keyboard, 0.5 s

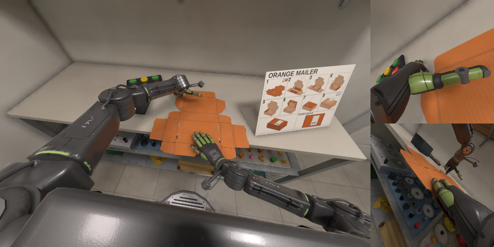R 86 597 248, -15 93 33, -43 -36 83, 31, tips 56 104 74, 27 144 94, 5 155 100, -17 145 97, -40 123 85. L -18 549 595, 0 100 0, 15 0 -99, 96, tips 118 2 55, 16 -76 108, 4 -150 106, -10 -40 66, -21 -39 60. Base. Head 8 54. Camera 1407, 0 81 59, 100 0 0

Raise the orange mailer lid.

R> x15 index 0 -1 2 middle -1 -3 1 ring -1 0 -1 L> r1 s1
